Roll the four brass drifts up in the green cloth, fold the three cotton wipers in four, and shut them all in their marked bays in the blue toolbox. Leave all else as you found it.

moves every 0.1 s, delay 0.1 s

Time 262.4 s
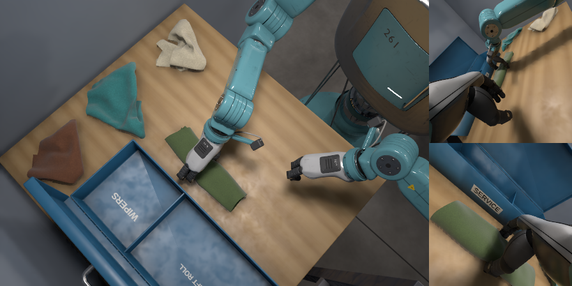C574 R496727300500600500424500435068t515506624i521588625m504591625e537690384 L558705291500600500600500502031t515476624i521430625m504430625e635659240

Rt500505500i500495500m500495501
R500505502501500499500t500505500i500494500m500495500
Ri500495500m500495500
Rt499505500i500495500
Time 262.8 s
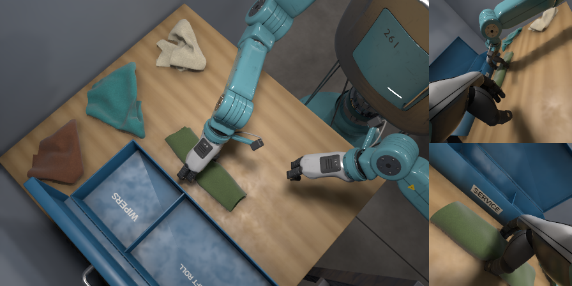C574 R496727300500600500424500435063t516508624i521585625m504588625e537690385 L558705291500600500600500502031t515476624i521430625m504430625e635659240

Rm500495500
Rt499505500
Ri500494500
Rm500495500
Rt499501500
Ri500499500
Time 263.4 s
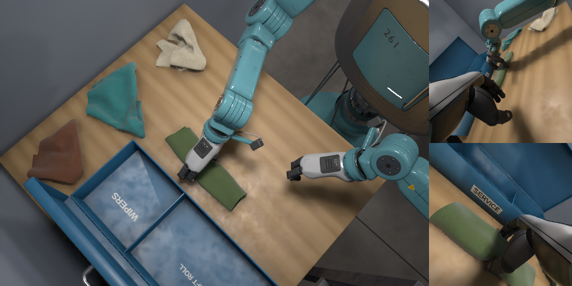C574 R496727300500600500424500435062t516508624i521584625m504586625e537690385 L558705291500600500600500502031t515476624i521430625m504430625e635659240

R501505502
Rt499501500
hold
Rt500513500i500492500
R501506502t501527496i500483498m500491499
Rt502538492i499475496m500487498
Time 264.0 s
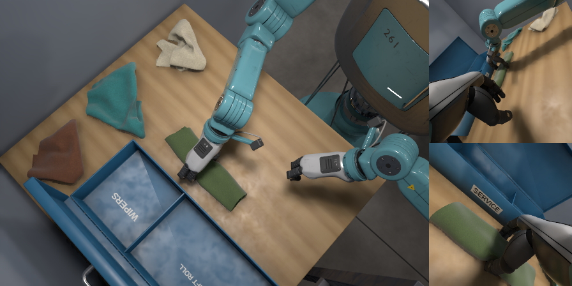C574 R496727300500600500424500435061t516509624i521584625m504586625e537690385 L558705291500600500600500502031t515476624i521430625m504430625e635659240

Rt502537492m500486498
R500505501t502537491i500475496m500486498
Rt503537491i500474496m500486498
Rt503538491m500485498
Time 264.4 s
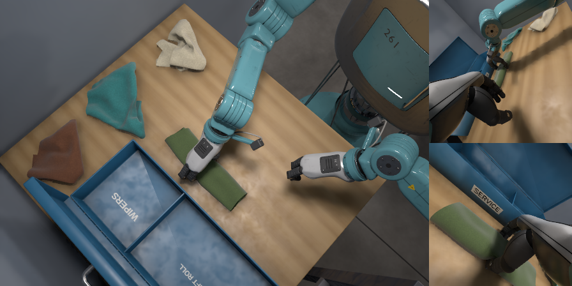C574 R496727300500600500424500435057t515511624i520582625m505584625e537689384 L558705291500600500600500502031t515476624i521430625m504430625e635659240

Rt503538490i500474495
Rt503539490i500473495
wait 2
R500502501m499485498
R500503502
hold
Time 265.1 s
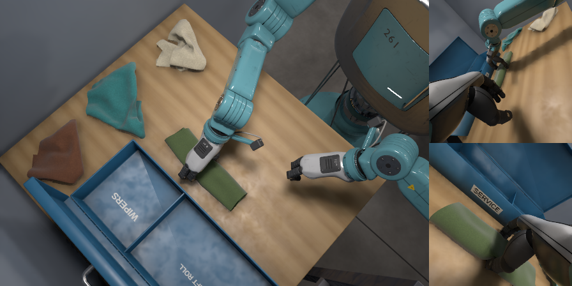C574 R496727300500600500424500435057t515511625i520582625m505583625e537689384 L558705291500600500600500502031t515476624i521430625m504430625e635659240

R501502502t503540490
hold
R500501501m499484497
R500500501
hold
R500499501
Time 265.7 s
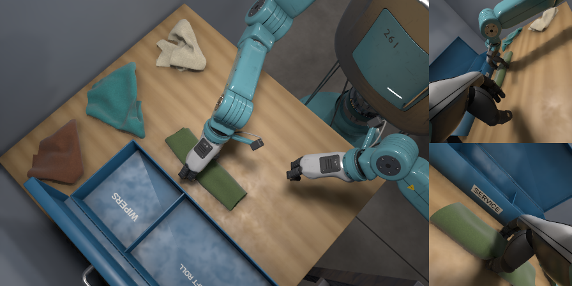C574 R496727300500600501424501435057t515511625i520582625m505583625e537689384 L558705291500600500600500502031t515476624i521430625m504430625e635659240

R500498501
R500497501
R500496500
R500495500
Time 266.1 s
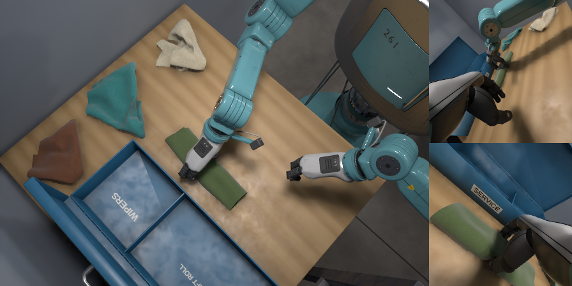C574 R496726300501600501424501435056t515511625i520581625m505583625e536689384 L558705291500600500600500502031t515476624i521430625m504430625e635659240

hold
R500501500t502528490i500480494m500487498
R500502500i500480494
R500501501i500480494
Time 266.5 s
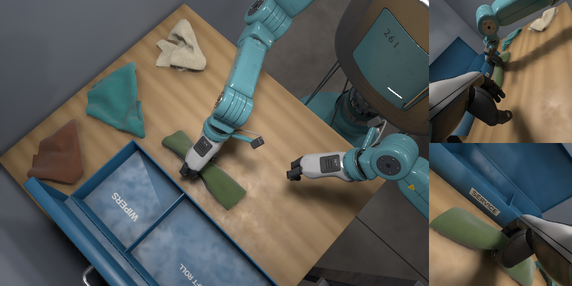C574 R496724300501600501424501435021t516533622i521567624m504571624e536689384 L558705291500600500600500502031t515476624i521430625m504430625e635659240

R501502501t503525490i499480494m500488497
R501502501t503524490i499481494m500488497
Rt503525490i499480494
Rt503526489i500479493m500487496
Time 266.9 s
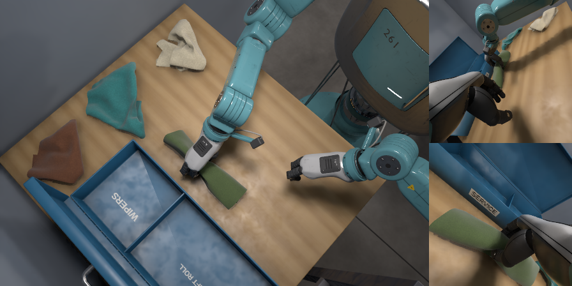C574 R496723300501600501424501435018t516533622i521564624m504568625e536688384 L558705291500600500600500502031t515476624i521430625m504430625e635659240

Rt503528488
hold
Rt502524491i498483494m500489497
Rt501519494i498486496m500492498
